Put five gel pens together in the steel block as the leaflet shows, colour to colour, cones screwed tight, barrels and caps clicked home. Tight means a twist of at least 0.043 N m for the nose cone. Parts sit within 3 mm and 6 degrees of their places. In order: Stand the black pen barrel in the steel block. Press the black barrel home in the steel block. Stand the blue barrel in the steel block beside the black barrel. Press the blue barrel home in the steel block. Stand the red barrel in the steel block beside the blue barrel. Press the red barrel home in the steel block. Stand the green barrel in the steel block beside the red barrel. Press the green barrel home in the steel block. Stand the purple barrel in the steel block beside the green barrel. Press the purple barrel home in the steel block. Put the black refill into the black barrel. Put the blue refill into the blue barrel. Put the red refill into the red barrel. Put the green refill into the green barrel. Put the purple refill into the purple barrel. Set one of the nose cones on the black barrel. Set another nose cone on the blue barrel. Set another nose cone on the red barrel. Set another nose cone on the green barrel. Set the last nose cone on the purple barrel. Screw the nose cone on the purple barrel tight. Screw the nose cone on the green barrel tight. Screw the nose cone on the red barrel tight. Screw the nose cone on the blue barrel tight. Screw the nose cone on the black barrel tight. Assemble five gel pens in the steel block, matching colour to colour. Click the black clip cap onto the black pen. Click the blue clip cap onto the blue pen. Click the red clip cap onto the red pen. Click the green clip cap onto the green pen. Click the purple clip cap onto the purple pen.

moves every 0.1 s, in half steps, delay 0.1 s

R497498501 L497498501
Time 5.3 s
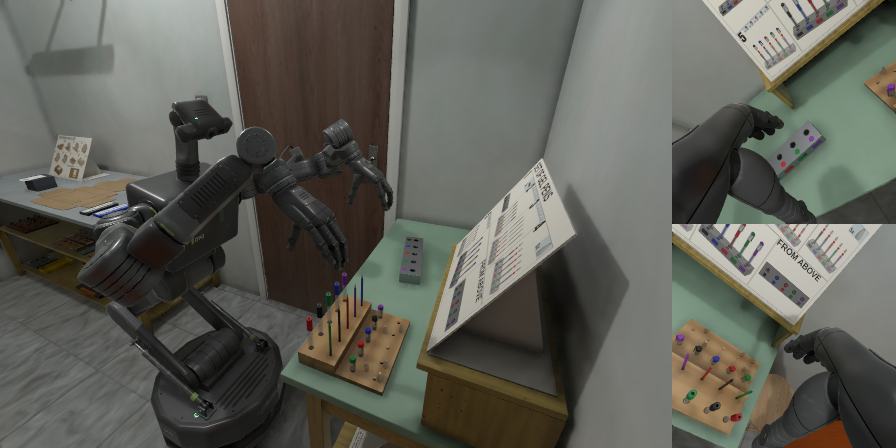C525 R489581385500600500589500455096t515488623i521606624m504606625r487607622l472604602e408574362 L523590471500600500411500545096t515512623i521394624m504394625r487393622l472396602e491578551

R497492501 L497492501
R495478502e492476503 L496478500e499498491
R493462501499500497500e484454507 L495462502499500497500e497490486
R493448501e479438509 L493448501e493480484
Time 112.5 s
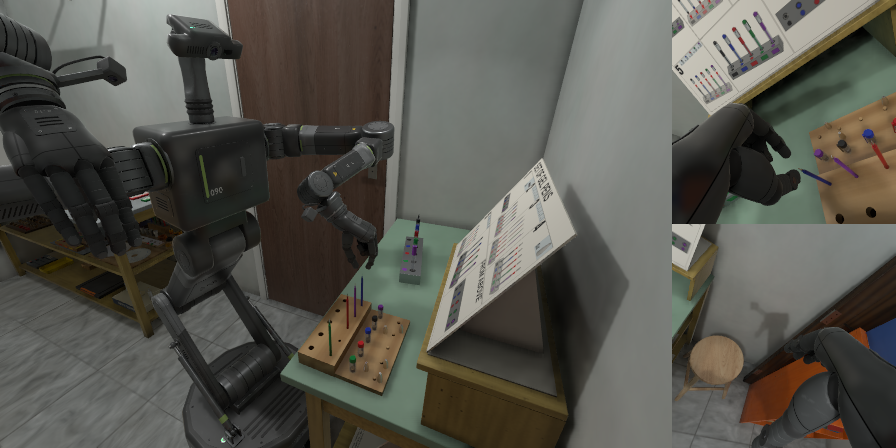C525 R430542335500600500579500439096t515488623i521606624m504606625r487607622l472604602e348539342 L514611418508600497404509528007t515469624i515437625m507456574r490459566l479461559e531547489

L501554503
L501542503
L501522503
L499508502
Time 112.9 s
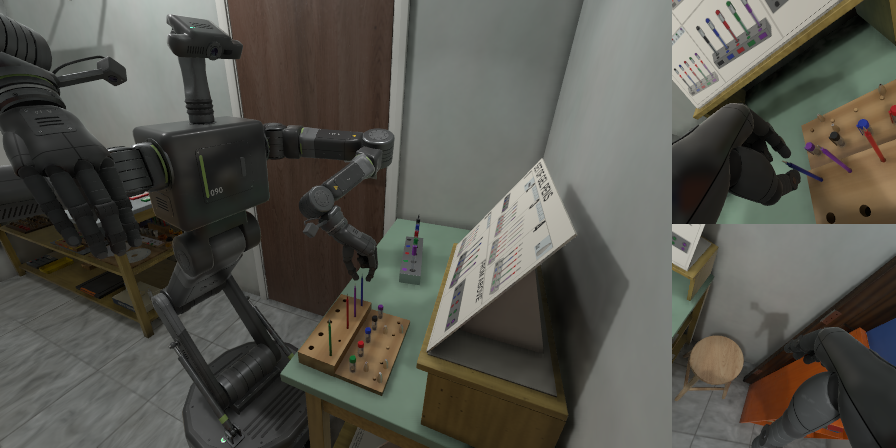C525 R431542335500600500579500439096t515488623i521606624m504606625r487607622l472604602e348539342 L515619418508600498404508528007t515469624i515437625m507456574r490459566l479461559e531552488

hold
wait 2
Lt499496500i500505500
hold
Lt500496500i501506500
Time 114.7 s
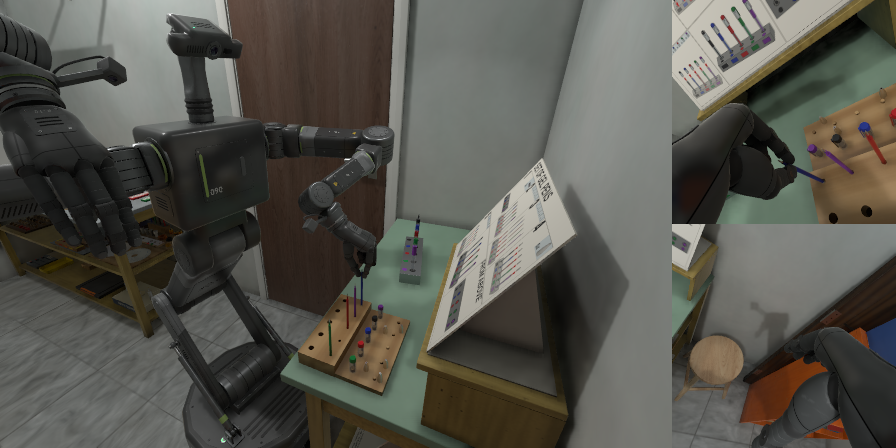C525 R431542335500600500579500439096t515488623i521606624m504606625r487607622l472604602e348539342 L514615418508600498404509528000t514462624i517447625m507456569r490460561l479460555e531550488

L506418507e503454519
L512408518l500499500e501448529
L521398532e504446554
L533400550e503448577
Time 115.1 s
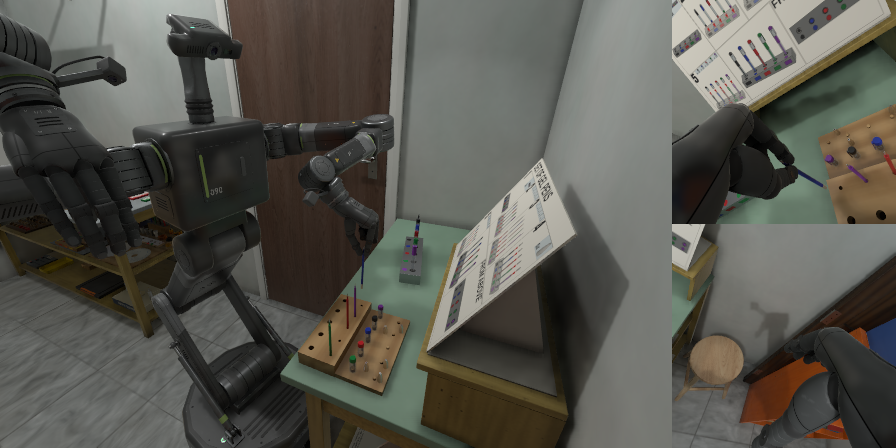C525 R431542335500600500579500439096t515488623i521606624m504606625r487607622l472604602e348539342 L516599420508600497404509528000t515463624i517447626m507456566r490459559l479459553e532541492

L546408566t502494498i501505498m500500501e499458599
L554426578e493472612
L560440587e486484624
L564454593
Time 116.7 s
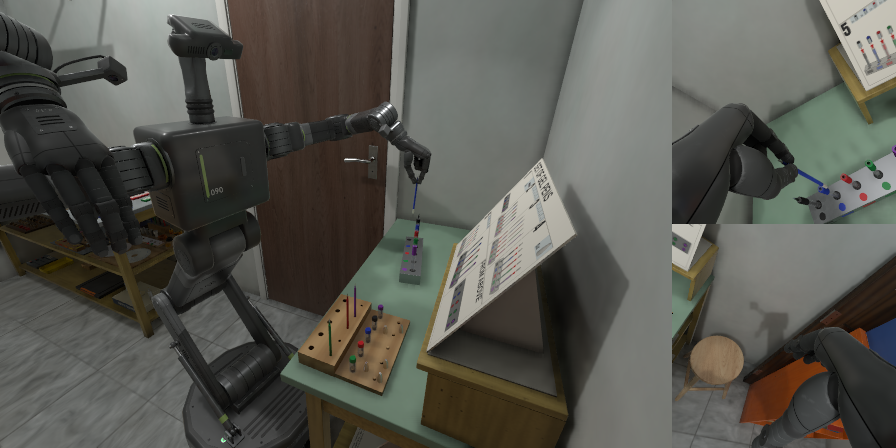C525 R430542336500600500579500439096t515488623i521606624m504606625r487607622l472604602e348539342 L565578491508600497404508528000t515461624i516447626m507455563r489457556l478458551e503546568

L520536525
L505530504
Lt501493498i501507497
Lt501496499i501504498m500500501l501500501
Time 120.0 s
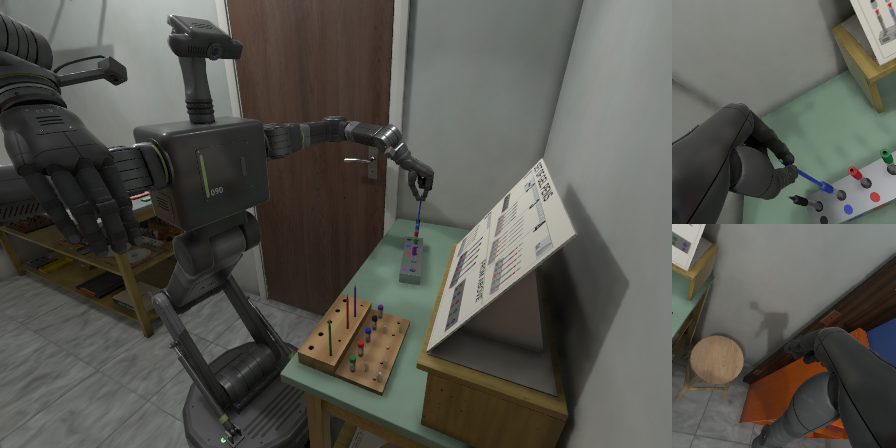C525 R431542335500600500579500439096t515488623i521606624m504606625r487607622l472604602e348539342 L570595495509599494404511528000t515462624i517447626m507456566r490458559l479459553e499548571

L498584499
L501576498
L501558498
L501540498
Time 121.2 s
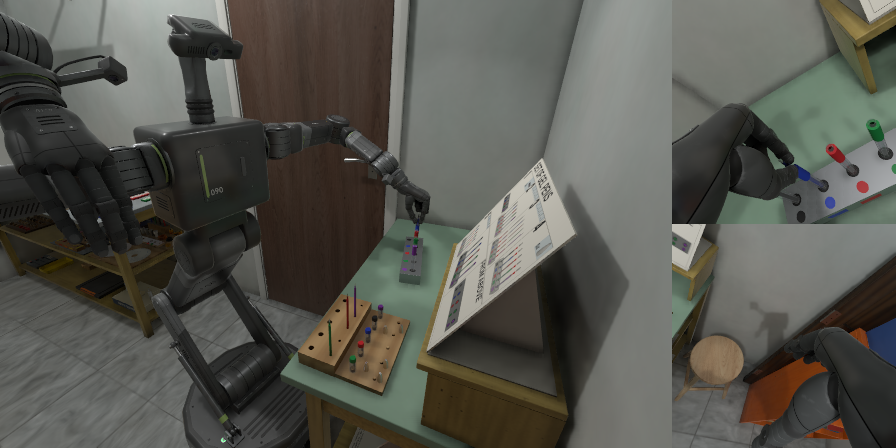C525 R431542335500600500579500439096t515488623i521606624m504606625r487607622l472604602e348539342 L569615496510599493405511528000t515463624i516446626m507456566r490458559l479459553e500548570

Lt500502500i500498500
Lt500502500i499492501
Lt500506500i498486499m500500503r500500502l500500502
Lm500500505l501502503
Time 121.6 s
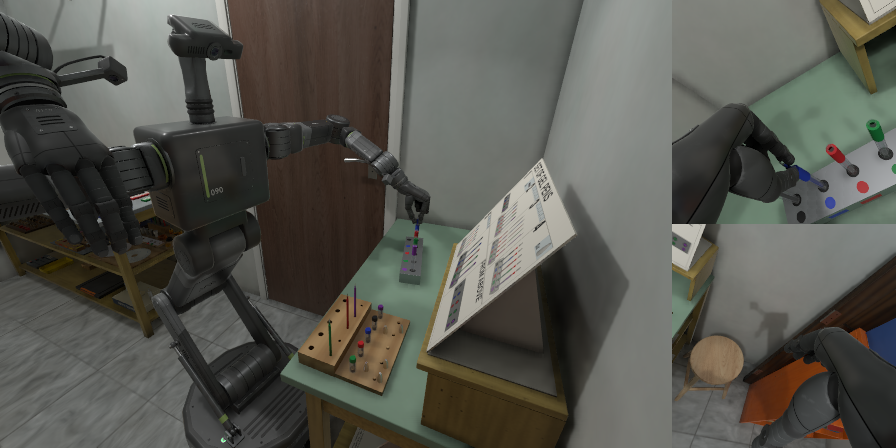C525 R431542335500600500579500439096t515488623i521606624m504606625r487607622l472604602e348539342 L569615496510599493405511528000t515466624i516445626m507456566r490458559l478459553e500548570

Lt500503500i499494498m500500506l501502503
Lt500499500i500499500m500500502r500500502l501502503
L501484498m499500502l500500502
L501458498m499500502r500500502l500500502
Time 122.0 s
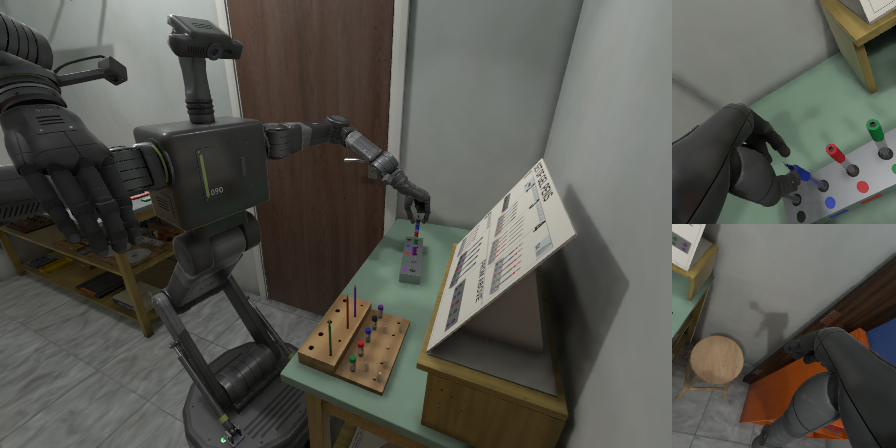C525 R431542335500600500579500439096t515488623i521606624m504606625r487607622l472604602e348539342 L569615496510599493405511528008t515470624i515436625m507456572r490458562l479462557e500548570

L491446485r500500502
L475454462m500500502r500500502l500500502
L457470435
L445480417502500501500r500501501
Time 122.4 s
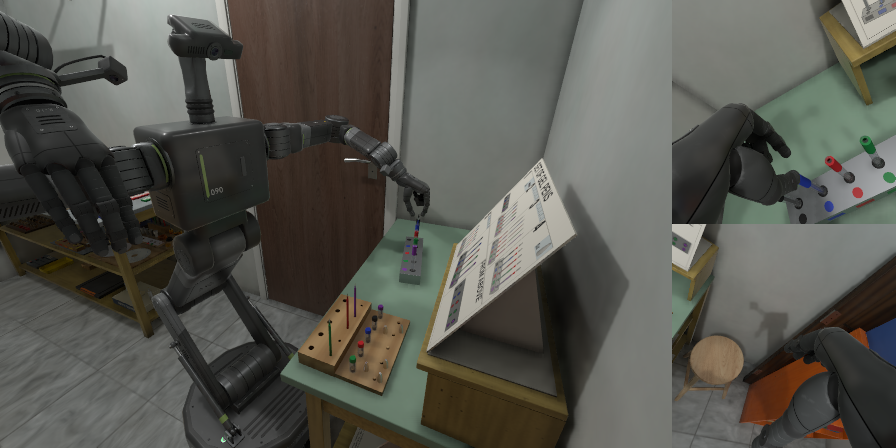C525 R430542336500600500579500439096t515488623i521606624m504606625r487607622l472604602e348539342 L565606489510599493405512527007t515469624i516437626m506457574r490458564l478462559e501548569

L439486406r500501501
L438490403
L437492405502500501500r500501501
L437492405e566498417
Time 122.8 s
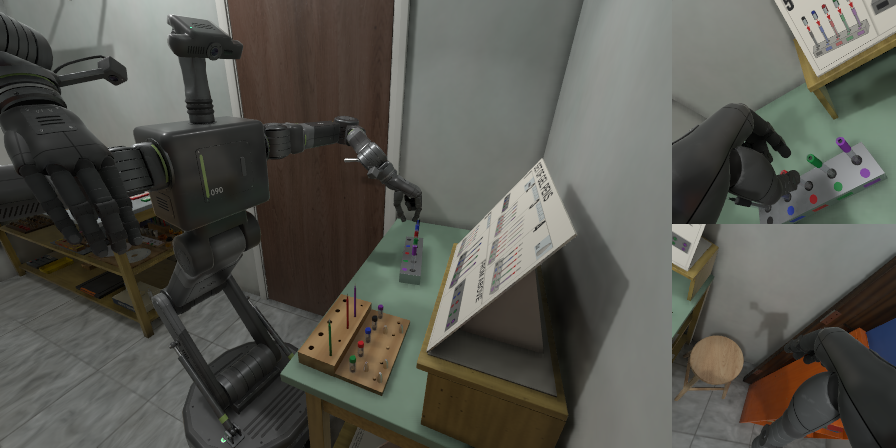C525 R431542335500600500579500439096t515488623i521606624m504606625r487607622l472604602e348539342 L553603470510599494405511527007t515469624i516437626m506457574r490459565l478461560e513548558

L437494405e566492408
L437494405502500501500
L437496405
L435496404
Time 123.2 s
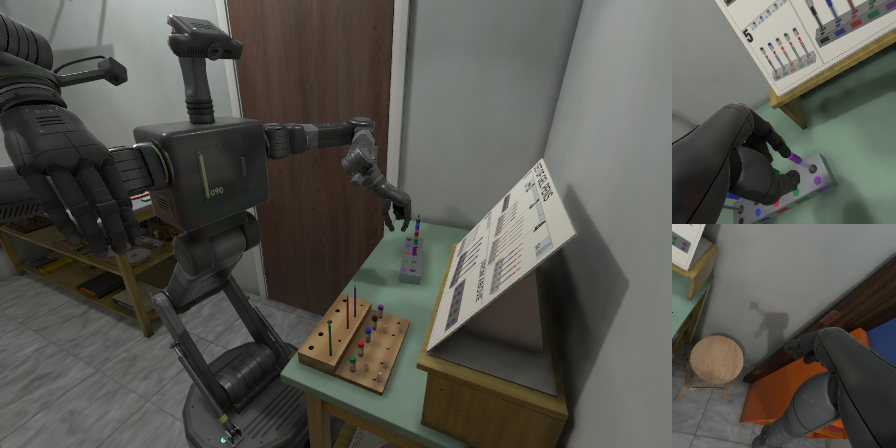C525 R431542335500600500579500439096t515488623i521606624m504606625r487607622l472604602e348539342 L542603454510599495404511527007t515469624i516437626m506457574r490460566l478461560e523547544

L435498404
L436498407501500503500e530500368
L436498407e521496368
L436498407
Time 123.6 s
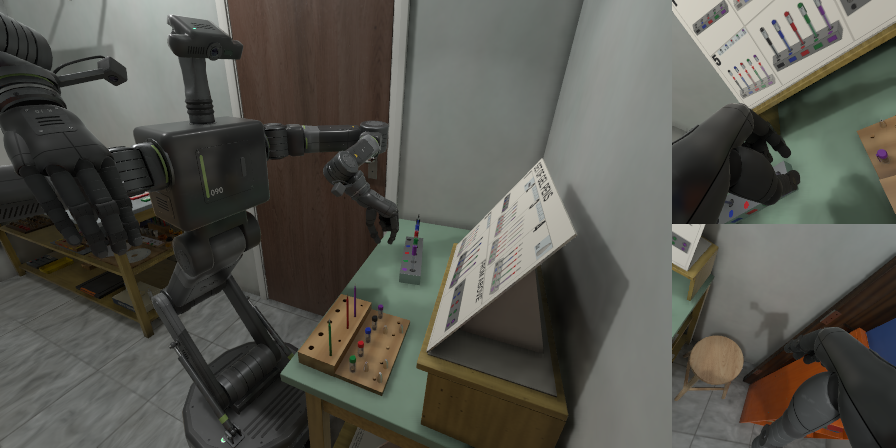C525 R431542335500600500579500439096t515488623i521606624m504606625r487607622l472604602e348539342 L528602432509600496404510527007t515469624i516437626m506457574r490460566l478461560e532548513

L436502407
L436502407502502501500
L438502410e479506377
L438504410e469504379
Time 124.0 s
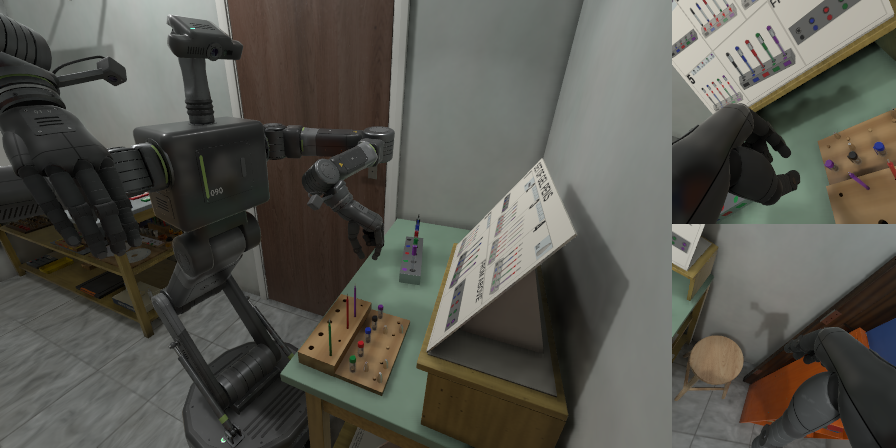C525 R431542335500600500579500439096t515488623i521606624m504606625r487607622l472604602e348540342 L517603416508600497404509528007t515469624i516437626m506457574r490460566l478461560e532550493

L442510416500500500500e466508393
L448518427e462518407
L463522448e473518439
L484528476e484518470
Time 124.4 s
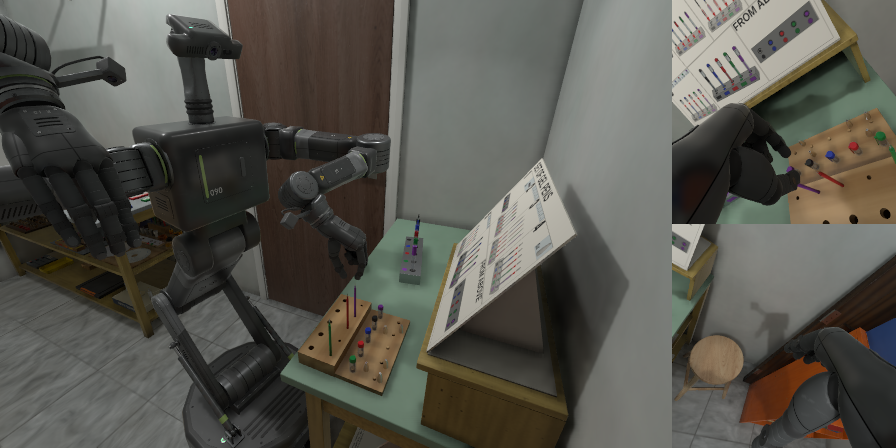C525 R430542335500600500579500439096t515488623i521606624m504606625r487607622l472604602e348539342 L505605399508600498404509528007t515469624i516437626m506457574r490460566l478461560e526551472

L497526497
hold
hold
L499498502
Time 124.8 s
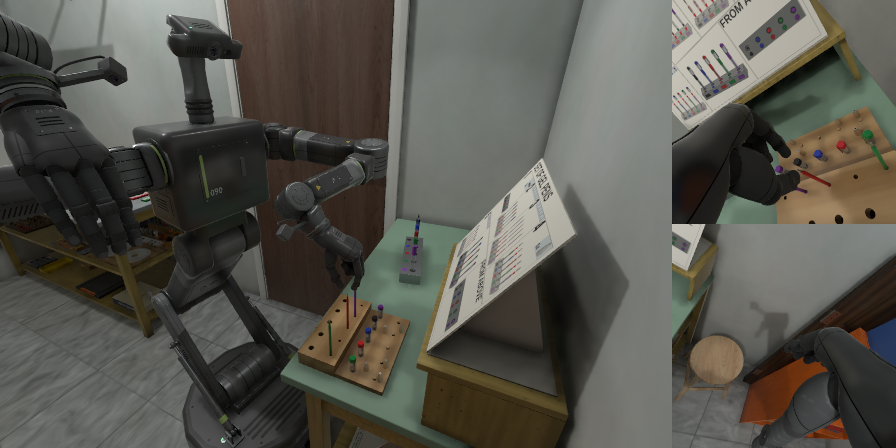C525 R431542335500600500579500439096t515488623i521606624m504606625r487607622l472604602e349539342 L504610397508600497404509528007t515469624i516437626m506457574r490460566l478461560e524554468

hold
hold
hold
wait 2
L500498504
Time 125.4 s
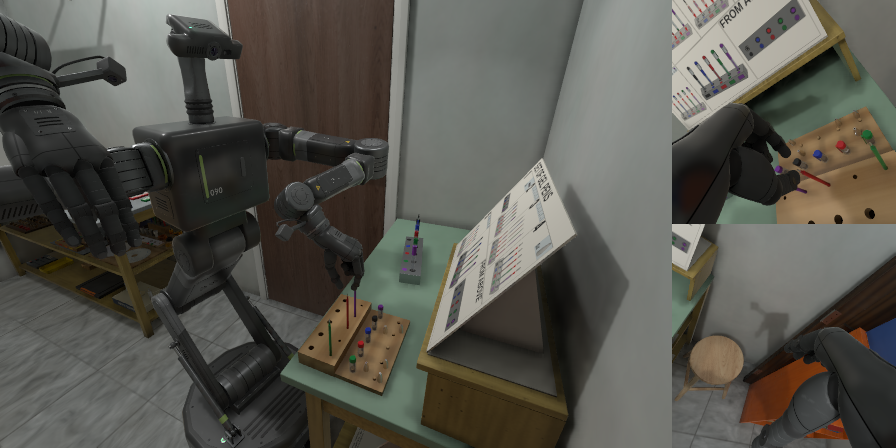C525 R431542335500600500579500439096t515488623i521606624m504606625r487607622l472604602e348539342 L504610397508600497404509528007t515469624i516437626m506457574r490460566l478461560e524554468

hold
L500498504
L500498504
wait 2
L501524503
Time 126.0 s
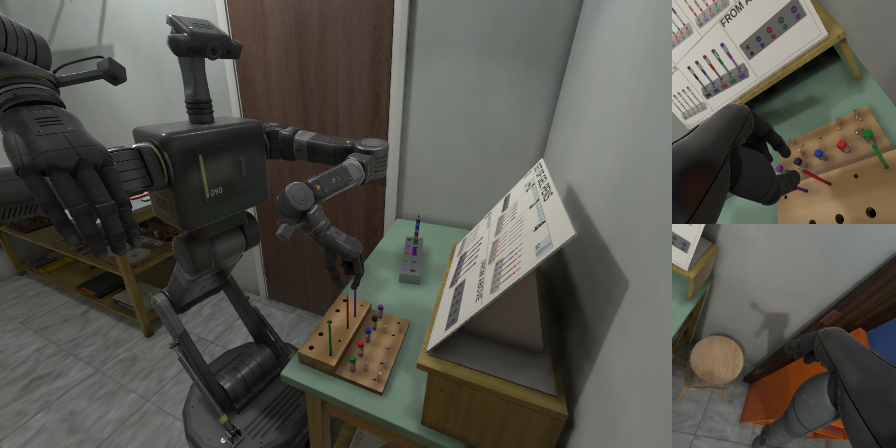C525 R431542335500600500579500439096t515488623i521606624m504606625r487607622l472604602e348539342 L504610398508600497404509528007t515469624i516437626m506457574r490460566l478461560e524554468

L501546503
L501554503
L502540501
L499522502
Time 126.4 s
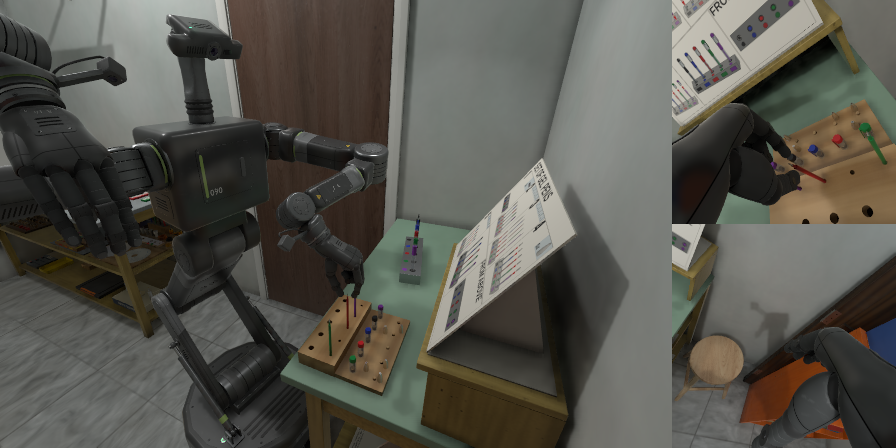C525 R431542335500600500579500439096t515488623i521606624m504606625r487607622l472604602e348539342 L504617398508600497404509528007t515469624i516437626m506457574r490460566l478461560e524559468

L499506502500500500500
hold
hold
Lt500497500i500503500
Lt500495500i500505500
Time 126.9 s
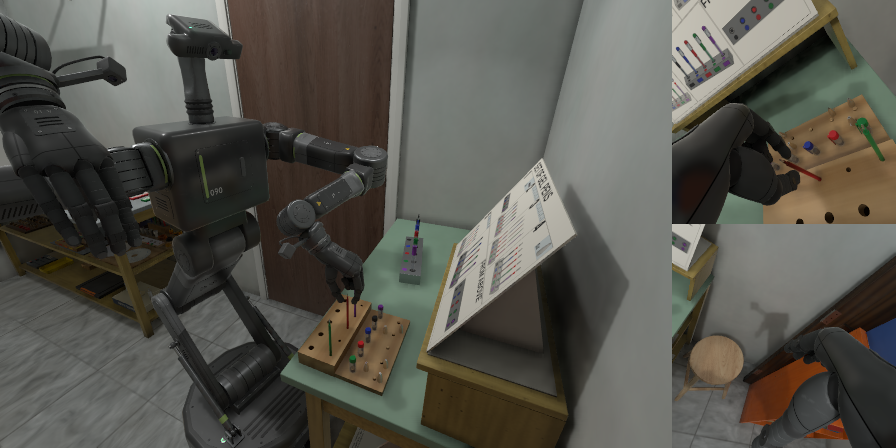C525 R431542335500600500579500439096t515488623i521606624m504606625r487607622l472604602e348539342 L504620397508600498404509528007t515469624i516437626m506457574r490460566l478461560e523560468

Lt500495500i500506500
Lt500495500i500506500
Lt500496500i501506500
Lt500496500i501506500
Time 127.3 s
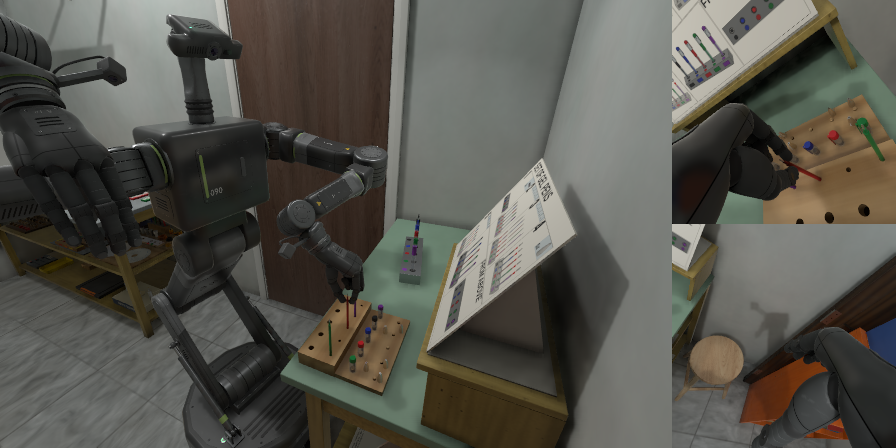C525 R431542335500600500579500439096t515488623i521606624m504606625r487607622l472604602e348539342 L504620397508600498404509528000t515464624i516443626m506457574r490460566l478461560e523560468

Lt500499499i500503499
Lt501494498i501506498m500500499r500500499l501499499
Lt501490496i501510496m500500497r500500497l501499497
Lt501488496i502511496
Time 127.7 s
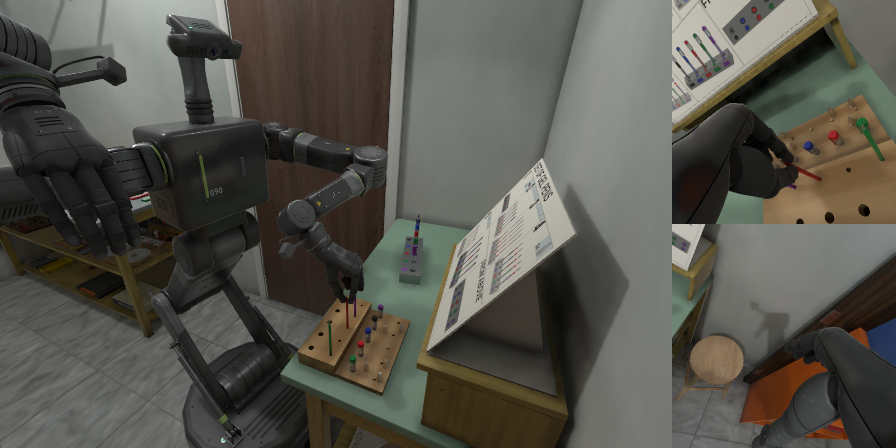C525 R431542335500600500579500439096t515488623i521606624m504606625r487607622l472604602e348539342 L504620397508600498404509528000t515463624i516446626m506456574r490460566l479461559e523560468

L501496503m500500497r500500497l501500497
L501484503t501488496i502512495m500500497r500500497l501500498e500486496
L501470503m500500497l500500498e502478496
L499452502t502488496i502511496m500500497r500500497l500500498e502472496
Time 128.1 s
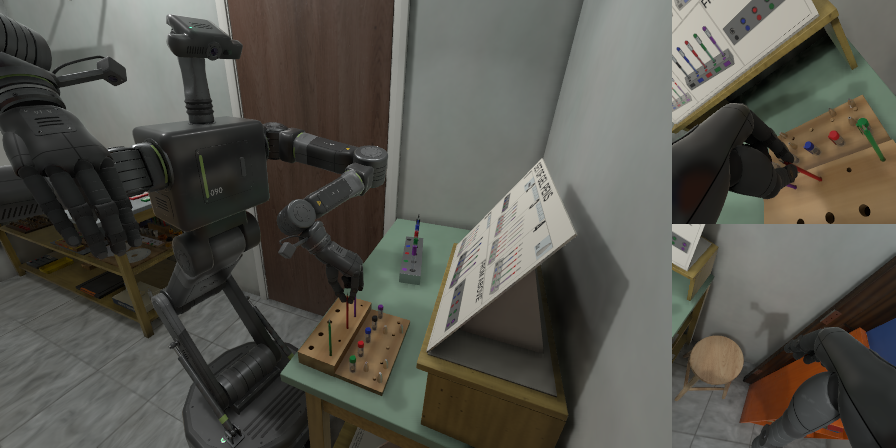C525 R431542335500600500579500439096t515488623i521606624m504606625r487607622l472604602e348539342 L504619398508600498404509528000t515462624i516447626m506456570r490460562l479461556e523560468

L499438502e506468502
L500424504m500500497r500499497l500499498e506460502
L504414510e505438504
L509400521m500500497r500499498l500499498e507400516
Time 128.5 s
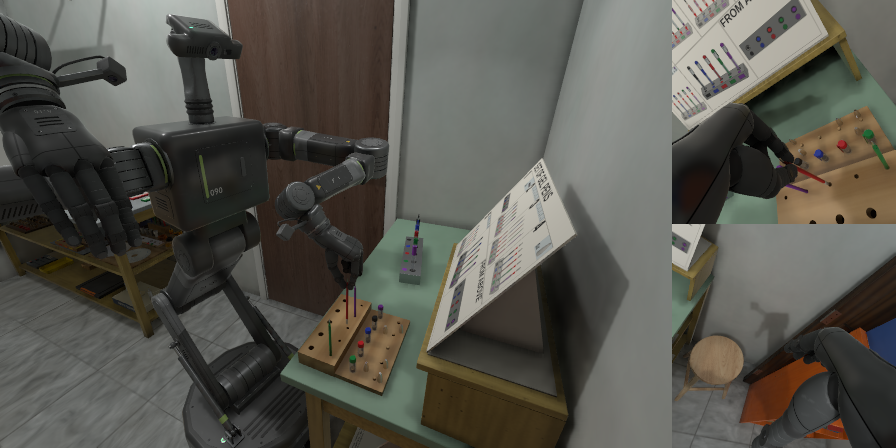C525 R431542335500600500579500439096t515488623i521606624m504606625r487607622l472604602e348539342 L504606398508600497404509528000t515461624i517446626m506456566r490460558l479460553e525550469

L515390532e507386531
L520392547m500499498r500499499l500499499e505382552
L525400560e507408568
L533410572e513438585
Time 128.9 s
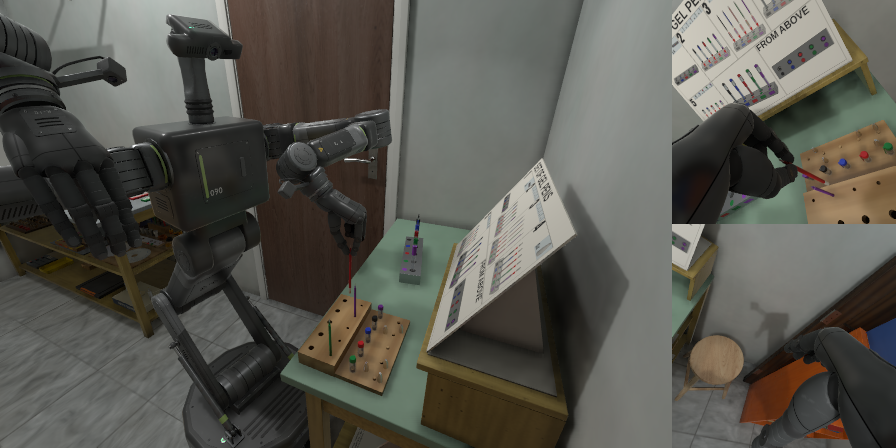C525 R431542335500600501579500439096t515488623i521606624m504606625r487607622l472604602e348539342 L508585405509600497404509528000t515461624i517446626m506456564r490459557l478459551e526528479

L540422583m500500499r500499499e516462599
L547434591
L551446597
L557456599
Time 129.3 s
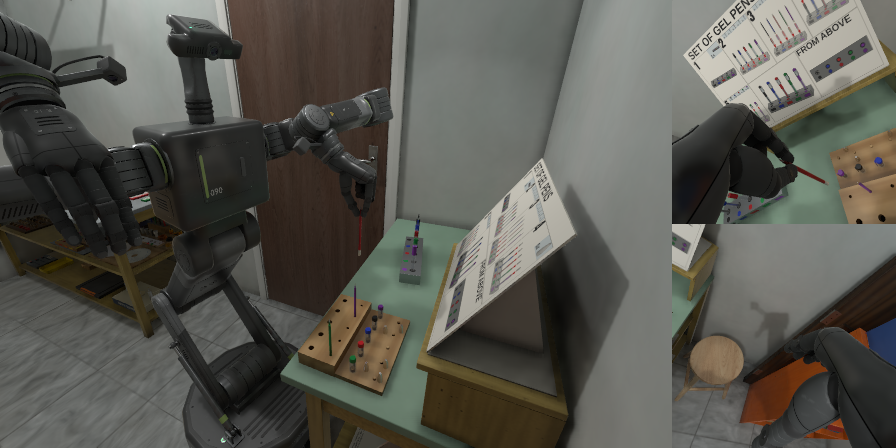C525 R431542335500600500579500439096t515488623i521606624m504606625r487607622l472604602e348539342 L514571419508600497404509528000t515461624i517446626m506455563r490458556l478458551e529523495

L559466600
L562476601e488518629
L565484600e479524625
L570492598e472534622
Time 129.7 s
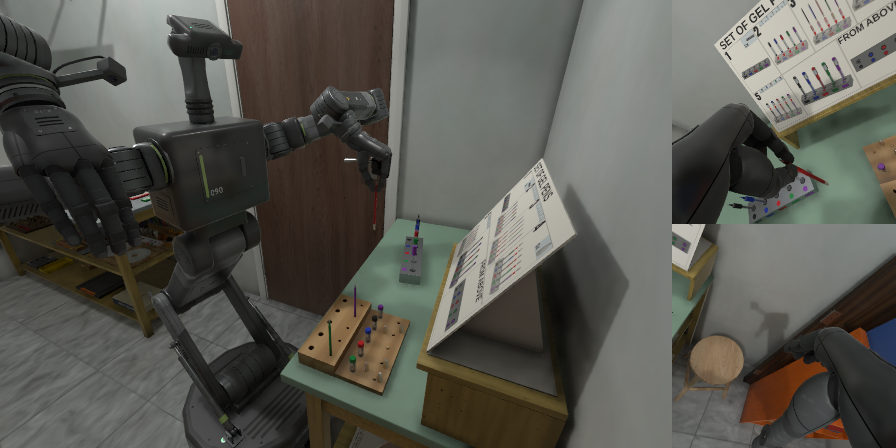C525 R431542335500600500579500439096t515488623i521606624m504606625r487607622l472604602e348539342 L527564441508600497404509528000t515461624i517446626m506455563r490458556l478458551e527526527

L573498597e465542617
L576506594e461552605
L578512590
L581522587
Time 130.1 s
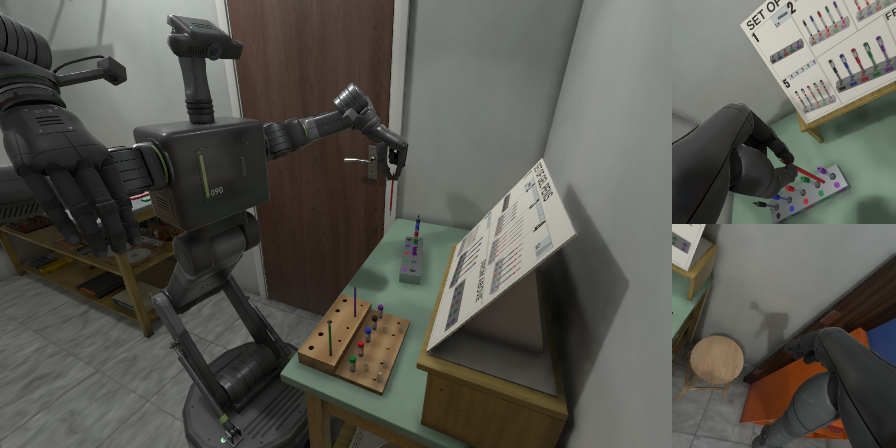C525 R430542335500600500579500439096t515488623i521606624m504606625r487607622l472604602e348539342 L540564458508600497404508528000t515461624i517446626m506455563r490458556l478458551e521533544

L582528585
L580538580
L576548574
L561560557
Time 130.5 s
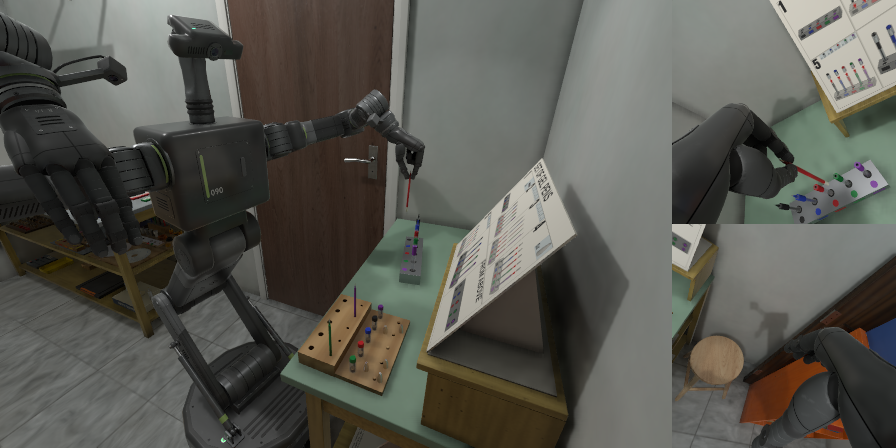C525 R431542335500600500579500439096t515488623i521606624m504606625r487607622l472604602e348540342 L558571477508600497404508528000t515461624i517446626m506455563r490458556l478458551e510543561

L544566540t503489497r499499500
L522558520
L509542506
L500522500
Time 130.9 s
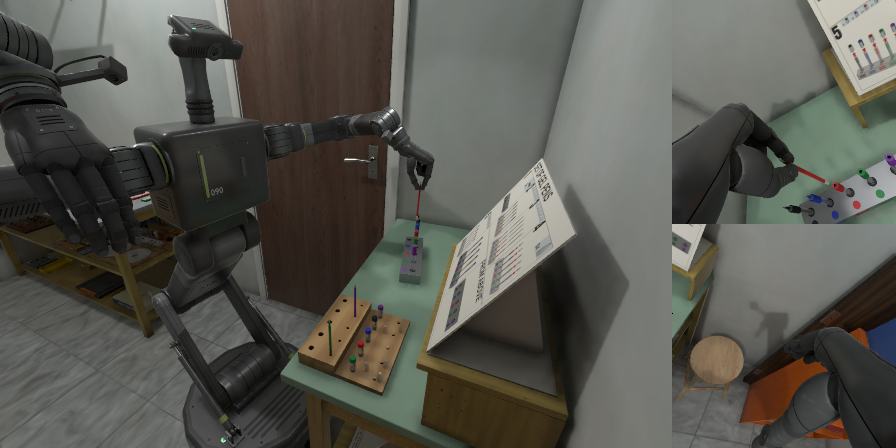C525 R431542336500600500579500439096t515488623i521606624m504606625r487607622l472604602e348540342 L565582484508600498404508528000t516461624i517446626m506455563r490457556l478458551e507546564

hold
hold
hold
hold
hold
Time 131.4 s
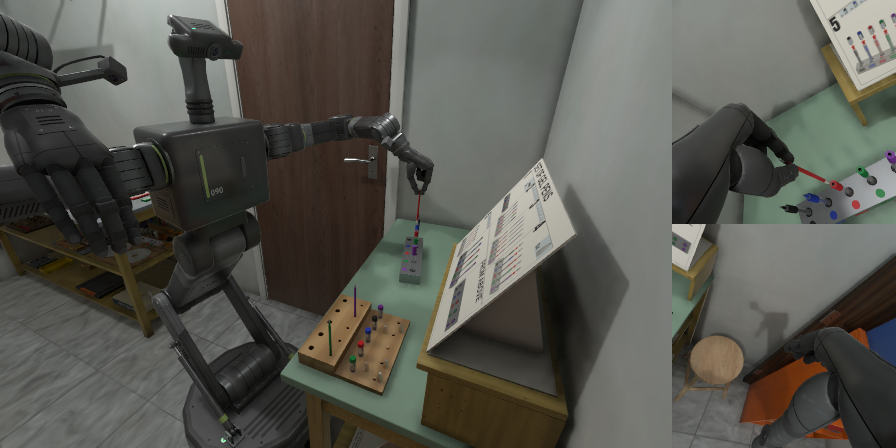C525 R431542335500600500579500439096t515488623i521606624m504606625r487607622l472604602e348540342 L565585484508600497404509528000t516461624i517446626m506455563r490457556l478458551e506546565

hold
L500500496
L500500494
hold
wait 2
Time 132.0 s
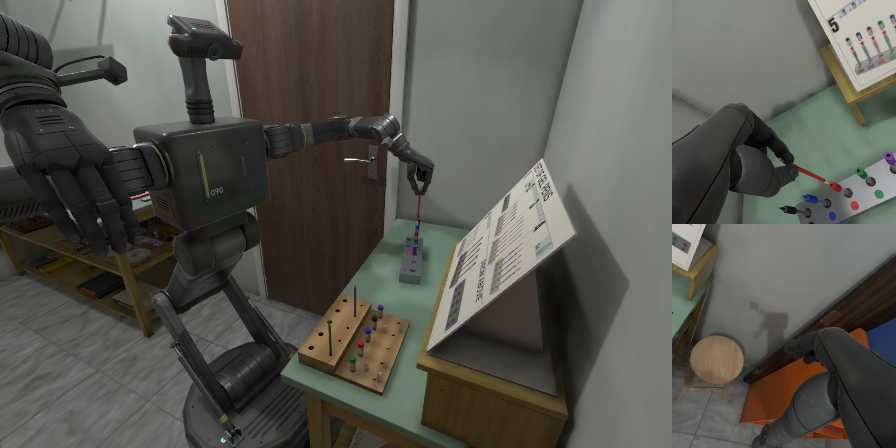C525 R431542335500600500579500439096t515488623i521606624m504606625r487607622l472604602e348540342 L565585484508600497404509528000t516461624i517446626m506455563r490457556l478458551e507546564

L501502503
L503506503
L503510503
L502510501
L501512498
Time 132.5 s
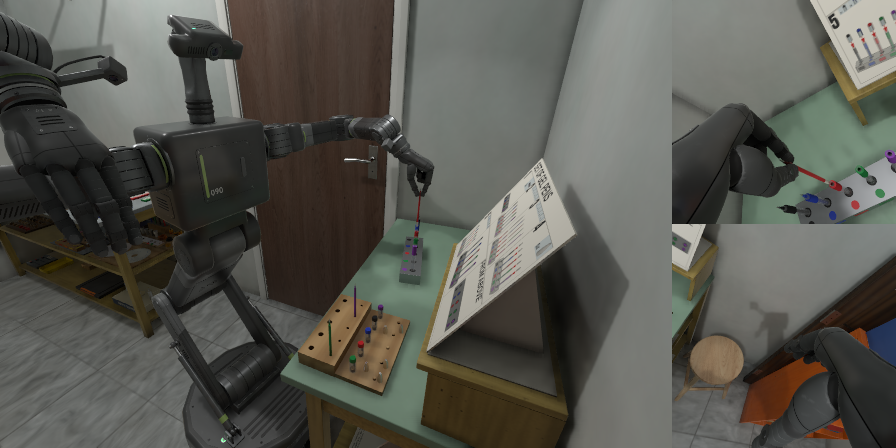C525 R431542335500600500579500439096t515488623i521606624m504606625r487607622l472604602e348540342 L565586484508600497404508528000t516461624i517446626m506455563r490457556l478458551e506546565

L501512498
L500514500
L500514500
L500510500
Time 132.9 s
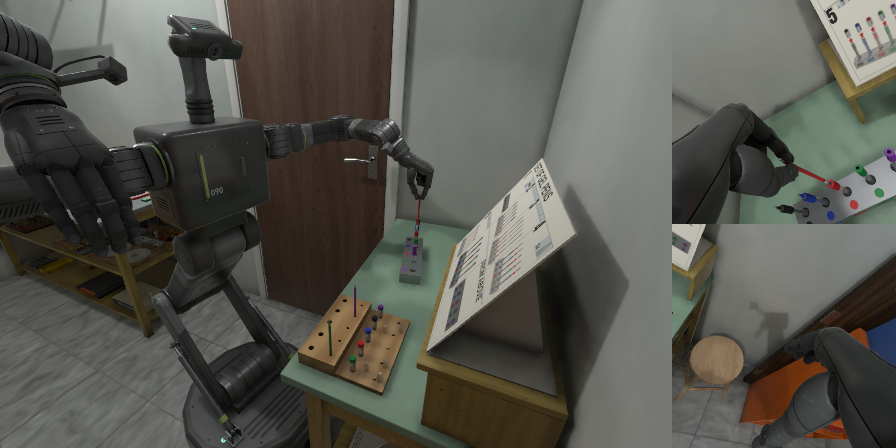C525 R431542335500600500579500439096t515488623i521606624m504606625r487607622l472604602e348540342 L566589484508600497404509528000t516461624i517446626m506455563r490457556l478458551e506547565

hold
hold
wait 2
L499520497
L499542497503500499500
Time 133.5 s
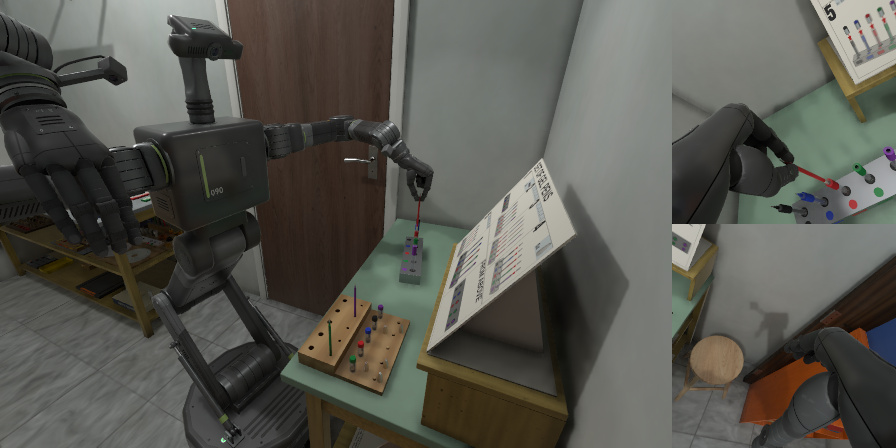C525 R431542335500600500579500439096t515488623i521606624m504606625r487607622l472604602e348540342 L566590484508600497404509528000t516461624i517446626m506455563r490457556l478458551e506547565

L499568497
L500578496
L499582497
L501576498
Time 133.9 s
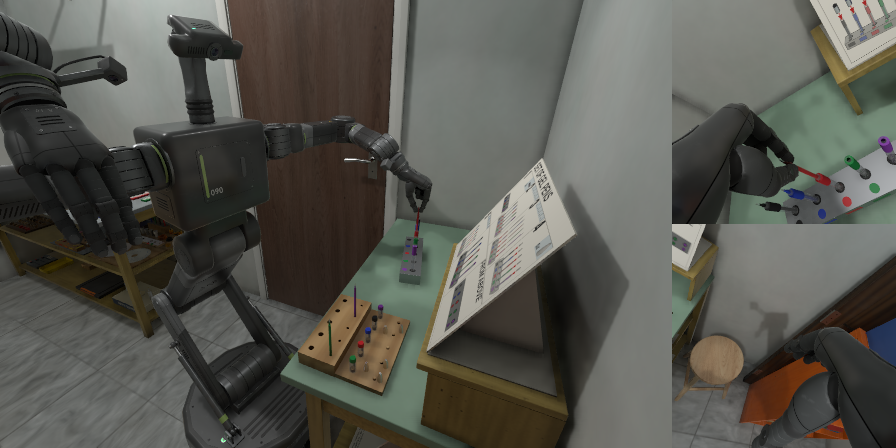C525 R431542335500600500579500439096t515488623i521606624m504606625r487607622l472604602e348540342 L565602484509600499404509528000t516461624i517446626m506455563r490457556l478458551e507548564

L500558500
L500540500
L500520500
hold
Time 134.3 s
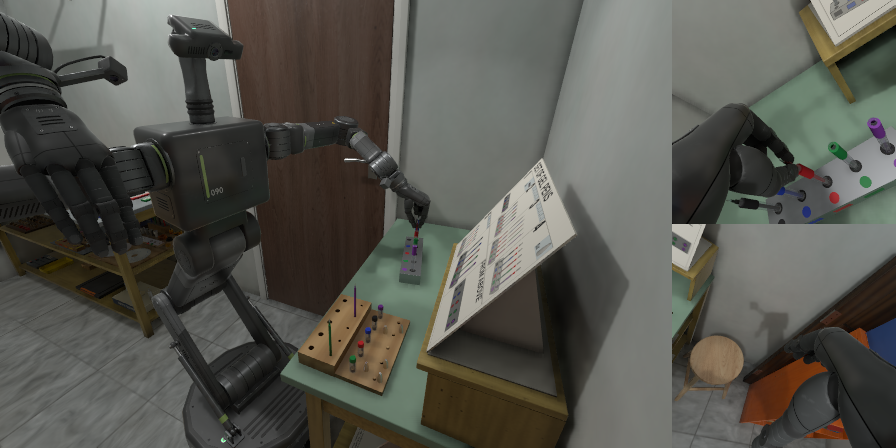C525 R431542335500600500579500439096t515488623i521606624m504606625r487607622l472604602e348540342 L565614484509600499404509528000t516461624i517446626m506455563r490457556l478458551e508549563

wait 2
Lt501494498i501506498
Lt500499500i500501500
Lt500501500i500499500
Lt500502500i500499500
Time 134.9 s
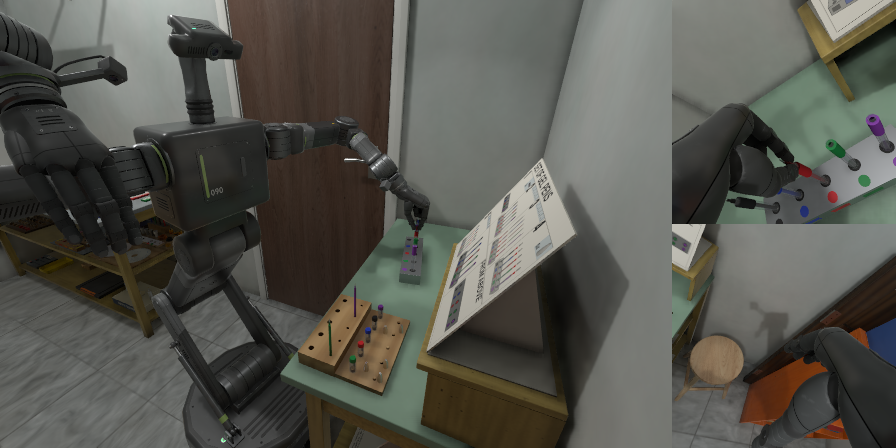C525 R431542335500600500579500439096t515488623i521606624m504606625r487607622l472604602e348540342 L565615484509600499404509528000t516462625i517445626m506455563r490457556l478458551e509549563

Lt500502500i500498500
Lt500503500i499497500
Lt500506500i499493500m500501504r500502503l500501501
Lt500505500r501503504l501503503
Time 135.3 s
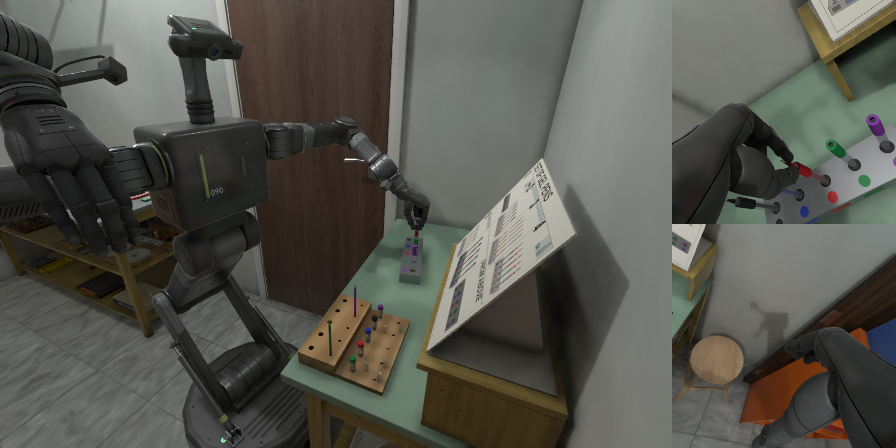C525 R431542335500600500579500439096t515488623i521606624m504606625r487607622l472604602e348540342 L565615484509600499404509528000t515465625i516443626m506455563r490457556l478458551e509549563

Lt500503500m500502505r500502507l501502505
Lm500500506l501501503
Lm500500505r500500504l500500502
Li500500499m500499504l500500502
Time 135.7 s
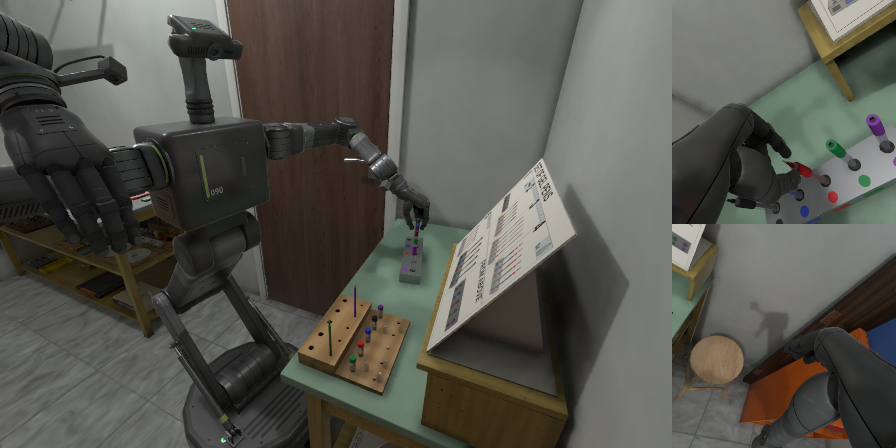C525 R431542335500600500579500439096t515488623i521606624m504606625r487607622l472604602e348540342 L565615484509600499404509528007t515469625i516437626m506457570r490460563l479461556e509549563

Lr500500502
Lm500500502r500500502
L501484498l501500502
L501458498
